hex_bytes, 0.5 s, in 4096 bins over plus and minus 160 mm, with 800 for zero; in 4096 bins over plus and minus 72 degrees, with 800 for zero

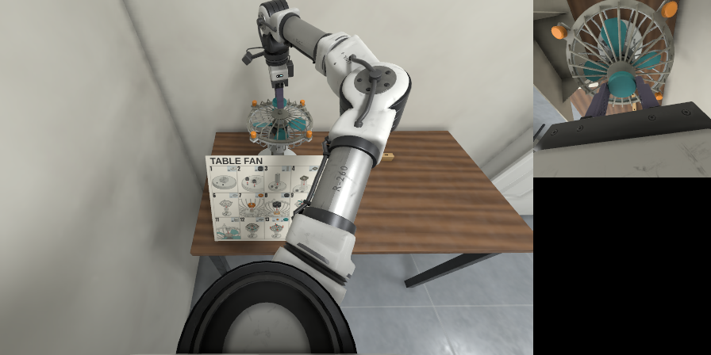R 42 381 628, 10 99 1, -8 0 100, 46. Base. Head 0 52. Camera 701, 0 78 62, 100 0 0

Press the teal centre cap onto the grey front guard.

8058038808047F87FEAB5800800800800800
